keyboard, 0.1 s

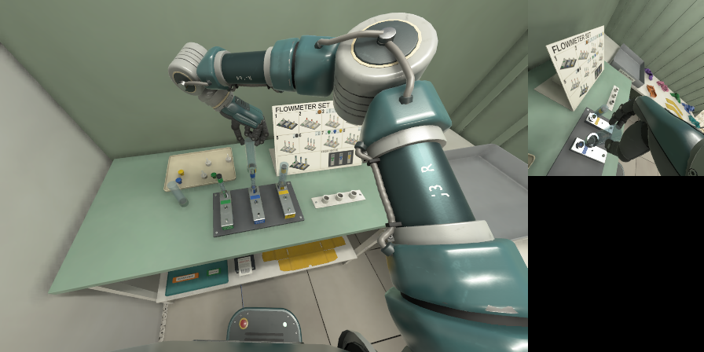R -41 331 412, -1 100 -1, 99 1 11, 24, tips 15 25 124, 24 63 125, 6 65 125, -10 43 56, -22 42 51. Base. Camera 1476, 0 77 64, 100 0 0

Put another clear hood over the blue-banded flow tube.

> f8 x15
